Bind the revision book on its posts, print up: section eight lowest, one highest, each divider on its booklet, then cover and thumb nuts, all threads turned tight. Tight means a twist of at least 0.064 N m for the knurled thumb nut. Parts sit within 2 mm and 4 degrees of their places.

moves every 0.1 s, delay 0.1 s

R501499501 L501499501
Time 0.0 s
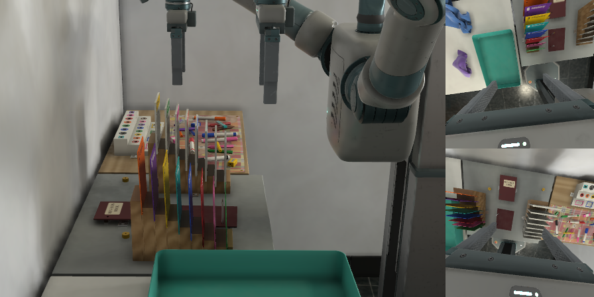C520 R472604667500600500500500600128e497545748 L522587567500600500500500600128e576526502

R501500501
Re498499500 L501500501e497497500
Re497497501 Le496494499
Re497494501 Le495491497
Re496493502 Le495488497
Re495491502 Le494486496
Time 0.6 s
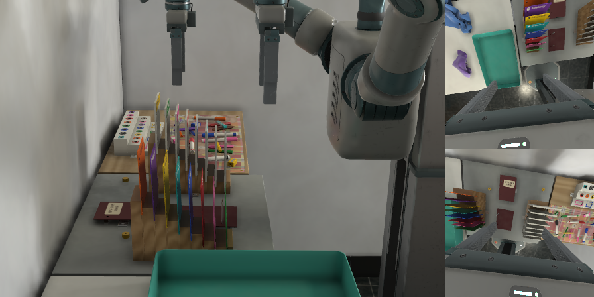C520 R472604667500600500500500600128e497543748 L522587567500600500500500600128e575524501

Re494490502 Le493483496
Re494488502 Le492482495
Re494488502 Le491481495
Re494488502 Le491481496
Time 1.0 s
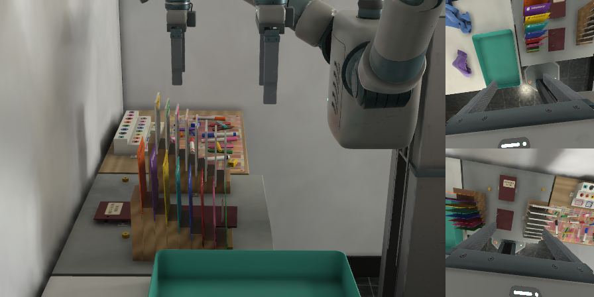C520 R472605667500600500500500600128e495539749 L522587567500600500500500600128e573518499

Re494488501 Le491482496
Re495489501 Le492483497
Re495491501 Le492484497
Re496492501 Le493487498
